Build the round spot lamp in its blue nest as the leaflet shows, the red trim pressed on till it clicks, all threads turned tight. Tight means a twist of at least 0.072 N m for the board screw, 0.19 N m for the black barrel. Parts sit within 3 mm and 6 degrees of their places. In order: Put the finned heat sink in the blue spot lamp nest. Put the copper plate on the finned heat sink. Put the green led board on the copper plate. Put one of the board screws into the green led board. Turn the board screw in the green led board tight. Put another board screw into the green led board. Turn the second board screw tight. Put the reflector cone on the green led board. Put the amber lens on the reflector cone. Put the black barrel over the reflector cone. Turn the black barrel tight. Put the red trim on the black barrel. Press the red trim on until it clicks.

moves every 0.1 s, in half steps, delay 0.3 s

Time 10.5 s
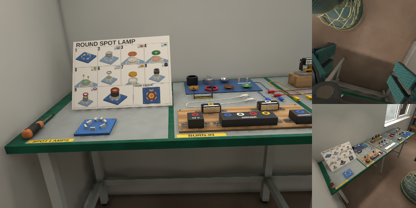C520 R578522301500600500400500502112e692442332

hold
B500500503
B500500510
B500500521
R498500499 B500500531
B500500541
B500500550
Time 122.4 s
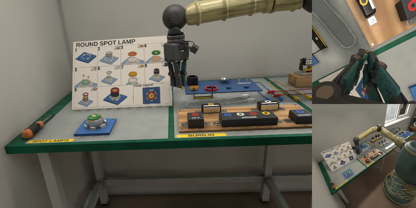C520 R510562471500600500429500430008e630495471

R381500458500476500500
R380498460500476500500
R380500462501476503500
R381500463501476503500
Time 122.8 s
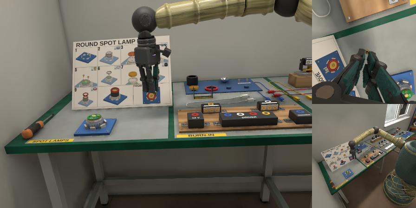C520 R481562460501600499446500416008e604496466

R383500464501476503500
R385502464501474503500
R391506466501474503500
R405514470502478501500
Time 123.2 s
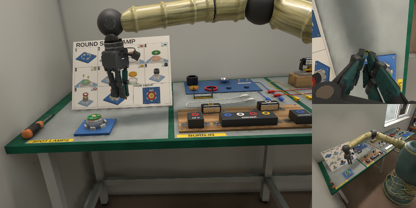C520 R458562452501600499460499408008e578501455

R421522476504484501500
R446532484503490503500
R471536493
R487524499
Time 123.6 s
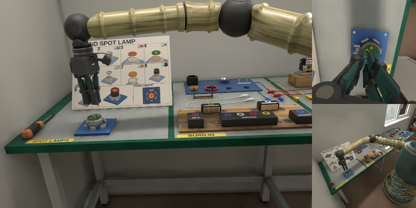C520 R436565445501600499476500403008e557508441

hold
hold
hold
hold
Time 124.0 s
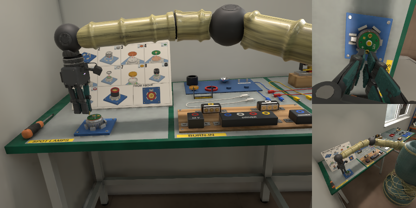C520 R432571444500600500478500403008e553511439

R501500503
R503500503
R503502503
hold
hold
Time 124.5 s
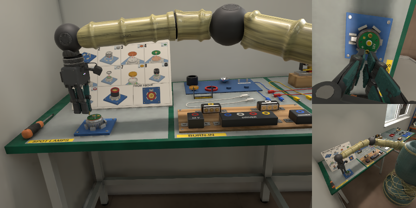C520 R432570444500600500478500403008e553511439

hold
R499500497
R498502495
R498504495
R499506497
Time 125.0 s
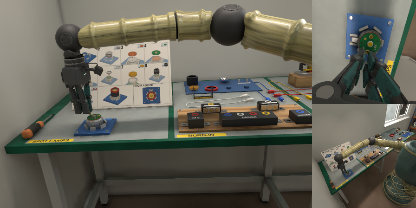C520 R433571444500600500478500403008e553511439

R500506500
R500506500
R500504500
R500504500
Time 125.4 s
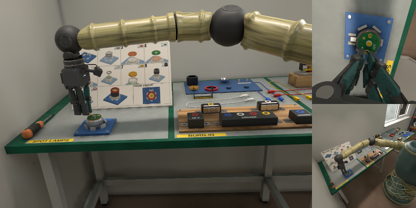C520 R432572444500600500478500403008e553512439

R502502501498500499504
hold
R500500500
hold
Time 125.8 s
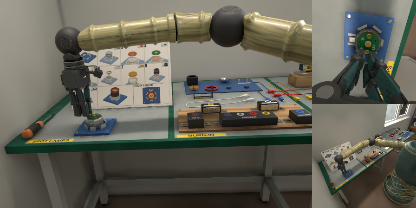C520 R432573444500600500478500403008e553513439

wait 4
R499498497
R498498495
hold
R499498497
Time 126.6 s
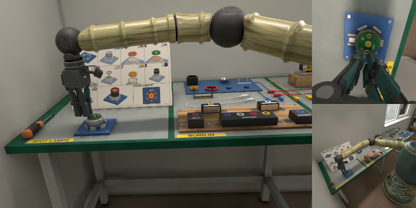C520 R432573444500600499478499403008e553513439

hold
R500498500500508500500
R500498504500540500500
R505498510500576500500
R508498512500592500500
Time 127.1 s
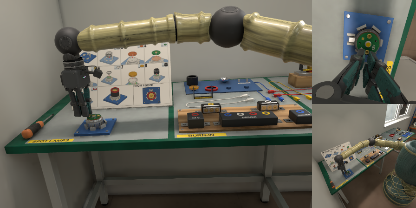C520 R432573443500600500477500403008e553513439

R511498511500588500510
R507498505501554498500
hold
R501500503500502500500
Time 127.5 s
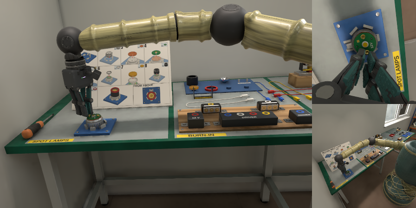C520 R433573446500600500429500429008e555510440

hold
R502492501
R501488498500506500500
R500490496500540500500
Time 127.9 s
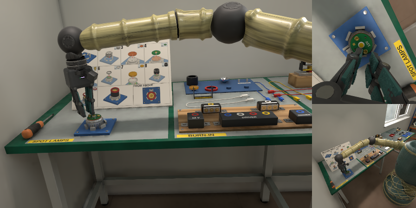C520 R434573446500600500419500441018e555510440

R500496494500574500500e497480492
R499500487500588500500
R500498483500590500500
R501500481498590499500
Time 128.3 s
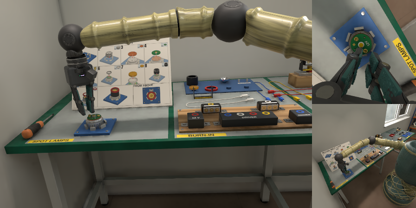C520 R434571446500600500409500459018e555507439

R500498478498592499500
R497498473501592498500
R497498475501584498500
R498502484500552500500
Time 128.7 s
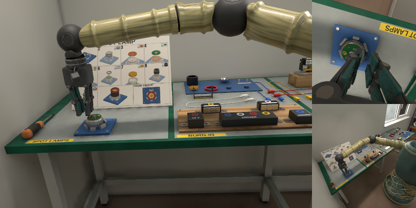C520 R434571442500600499404500527018e555503437

hold
hold
hold
R499500497
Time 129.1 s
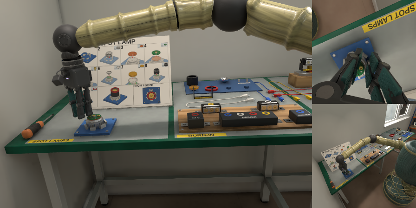C520 R434571438500600500428500570018e554501435

hold
R501500498500500500495
R502502501
R499506502
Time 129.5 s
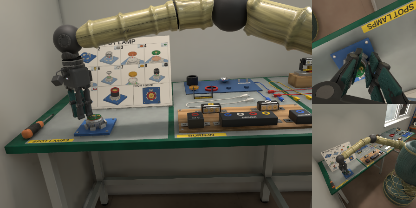C520 R434571438500600500428500569018e554501435

R500508500
R498506499500508500491
R495502507500546500500e494492489
R491502512500588500500e488486480
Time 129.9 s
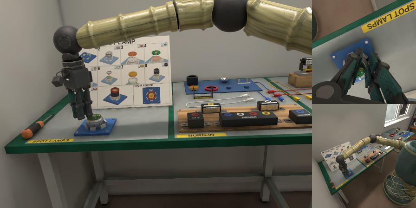C520 R434572438500600500428500569013e554502436

R492504516500606500500
R495504518500608500500
R501504520500608500500
R505502519500610500500
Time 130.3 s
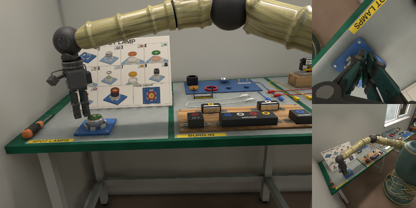C520 R432572440500600500475500597005e552500432

R508502518500608500500
R511502517500606500500e504476491
R508504507500554500509e505500508
R497504492500466500500e506558539
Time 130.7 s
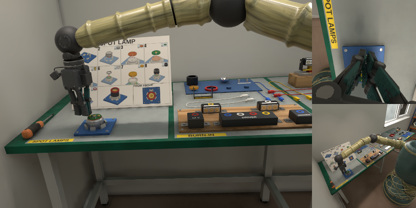C520 R433572445500600500554500584004e552497431

R491504486500408500500e501578541
R491506486500394500500e498552521
R495506481500392500500
R497504480499390502500
